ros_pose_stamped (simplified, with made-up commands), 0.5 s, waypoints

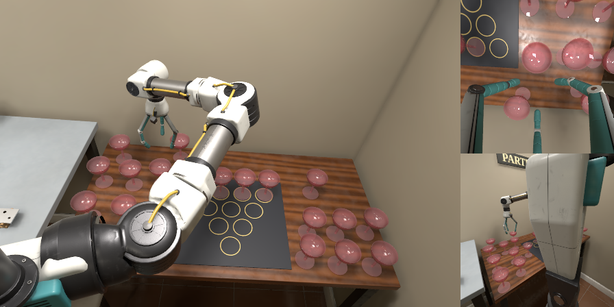R 629 -295 926, -1 0 -100, 72 69 0, 87, tips 0 -50 200, 43 25 199, -43 25 200. Base. Camera -256 -219 1733, 66 -28 -70, -32 -94 7
pose: {position: {x: 0.6295, y: -0.2952, z: 0.9264}, orientation: {x: -0.393, y: -0.919, z: -0.001, w: 0.003}}
gripper: {position: 0.0872}
thumb: {thumb_x: 0.0000, thumb_y: -0.0500, thumb_z: 0.1996}
index: {index_x: 0.0434, index_y: 0.0250, index_z: 0.1994}
middle: {middle_x: -0.0430, middle_y: 0.0252, middle_z: 0.1996}
base: {forward: 0.0000, left: 0.0000, turn_left: 0.000}

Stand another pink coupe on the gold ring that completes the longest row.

pose: {position: {x: 0.6869, y: -0.3766, z: 0.9006}, orientation: {x: -0.418, y: -0.908, z: 0.001, w: -0.002}}
gripper: {position: 0.0875}
thumb: {thumb_x: 0.0000, thumb_y: -0.0501, thumb_z: 0.1997}
index: {index_x: 0.0432, index_y: 0.0252, index_z: 0.1994}
middle: {middle_x: -0.0433, middle_y: 0.0255, middle_z: 0.1996}
base: {forward: 0.0001, left: 0.0000, turn_left: 0.000}
